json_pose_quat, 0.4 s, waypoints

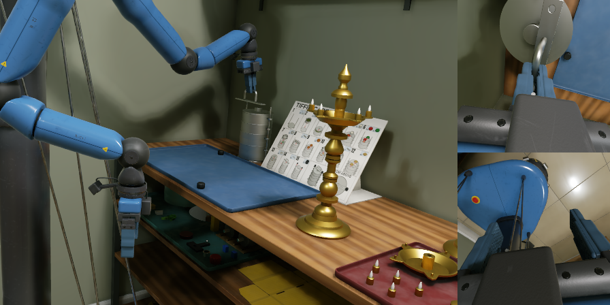R 190 -216 815, 0 0 -100, 0 -100 0, 94. L 580 570 1127, 18 9 -98, -85 -49 -20, 8. Base. Camera 281 -1242 1308, 12 96 -24, 99 -11 8
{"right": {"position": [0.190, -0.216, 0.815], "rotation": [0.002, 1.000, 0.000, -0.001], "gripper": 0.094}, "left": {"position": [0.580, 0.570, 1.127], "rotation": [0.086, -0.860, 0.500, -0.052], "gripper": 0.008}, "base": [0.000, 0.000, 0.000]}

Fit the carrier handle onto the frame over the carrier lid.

{"left": {"position": [0.612, 0.555, 1.127], "gripper": 0.000}}
